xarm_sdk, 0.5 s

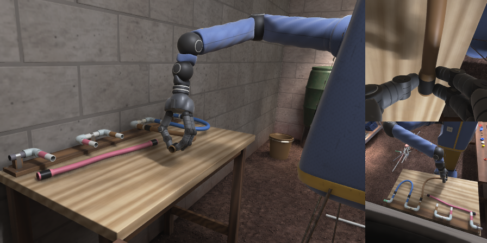R 605 91 89, -15 27 -95, -96 -26 8, 20, tips 0 -21 176, 15 22 178, -15 21 177. Base. Camera -27 760 395, 65 -72 -24, -74 -67 4
arm.set_servo_cartesian([605.3, 91.0, 89.1, 175.2, 17.2, -76.1])
arm.set_gripper_position(111)
arm.move_thumb(0.0, -21.0, 175.7)
arm.move_index(15.2, 22.1, 177.8)
arm.move_middle(-15.2, 20.7, 177.4)
base.move(0.0, 0.0, 0.0)

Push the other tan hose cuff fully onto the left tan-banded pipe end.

arm.set_servo_cartesian([678.1, 114.4, 85.2, 175.9, 19.9, -106.6])
arm.set_gripper_position(31)
arm.move_thumb(0.0, 2.1, 165.4)
arm.move_index(15.2, 1.1, 169.7)
arm.move_middle(-15.2, 2.0, 170.5)
